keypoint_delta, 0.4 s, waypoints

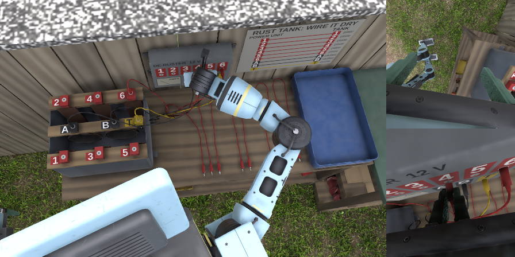R 27 1049 559, -5 85 53, 100 0 9, 11. L -522 974 -3, 1 100 0, -9 0 100, 110. Base. Camera 2075, 1 95 32, 100 -1 0

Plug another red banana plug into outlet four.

R500500500485500499515500501 L500500500 B500500500
